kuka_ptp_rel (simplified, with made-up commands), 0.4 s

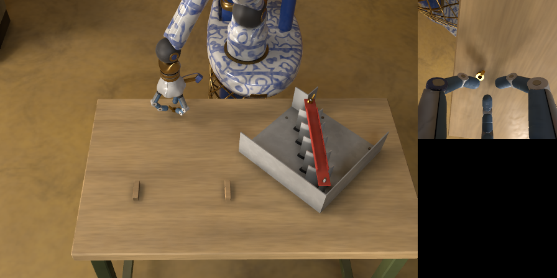R joints 27 21 -20 126 14 35 -43, 317 -255 891, 1 1 -100, 97 -26 1, 31, tips 0 -23 132, 20 12 133, -21 12 133. Torso joints 527. Base. Camera 1427 -158 2141, -62 1 -79, 1 100 1

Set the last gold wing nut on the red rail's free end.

PTP_REL {A1 1.32, A2 0.32, A3 0.74, A4 1.09, A5 0.41, A6 -1.38, A7 -2.57}
GRIP(31.2)
